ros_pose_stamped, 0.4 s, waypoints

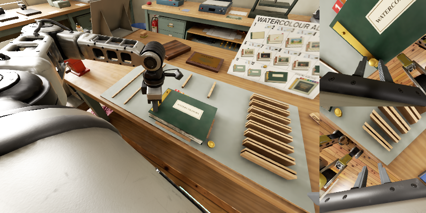R 310 -219 143, 0 0 -100, 86 -51 0, 30. L 323 245 68, 0 0 -100, -77 -64 0, 33. Base. Head 38 52. Camera 99 46 438, 49 38 -79, 62 -79 0
right_pose: {position: {x: 0.3099, y: -0.2189, z: 0.1435}, orientation: {x: 0.870, y: 0.494, z: 0.000, w: 0.000}}
right_gripper: {position: 0.0301}
left_pose: {position: {x: 0.3232, y: 0.2448, z: 0.0685}, orientation: {x: 0.906, y: -0.424, z: 0.000, w: 0.000}}
left_gripper: {position: 0.0330}
base: {forward: 0.0000, left: 0.0000, turn_left: 0.000}
head: {pan: 0.664, tilt: 0.907}

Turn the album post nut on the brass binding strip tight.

left_pose: {position: {x: 0.3234, y: 0.2448, z: 0.0685}, orientation: {x: 0.965, y: -0.264, z: 0.000, w: 0.001}}
base: {forward: -0.0001, left: 0.0000, turn_left: 0.000}
